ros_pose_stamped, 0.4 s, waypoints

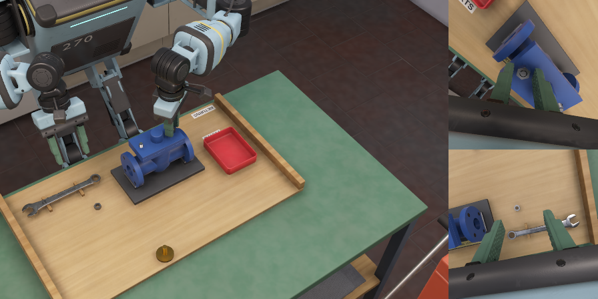R 521 -259 215, 39 -1 -92, -2 -100 1, 55. L 531 7 163, 0 1 -100, 58 -81 -1, 27. Base. Camera 1468 -558 1341, -52 41 -75, 57 82 5
right_pose: {position: {x: 0.5205, y: -0.2589, z: 0.2152}, orientation: {x: 0.980, y: -0.008, z: 0.197, w: 0.005}}
right_gripper: {position: 0.0553}
left_pose: {position: {x: 0.5306, y: 0.0070, z: 0.1633}, orientation: {x: -0.952, y: -0.307, z: -0.001, w: 0.004}}
left_gripper: {position: 0.0273}
base: {forward: 0.0000, left: 0.0000, turn_left: 0.000}

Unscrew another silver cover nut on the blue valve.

right_pose: {position: {x: 0.5206, y: -0.2590, z: 0.2151}, orientation: {x: 0.980, y: -0.008, z: 0.197, w: 0.004}}
left_pose: {position: {x: 0.5307, y: 0.0069, z: 0.1632}, orientation: {x: -0.993, y: 0.118, z: -0.003, w: 0.004}}
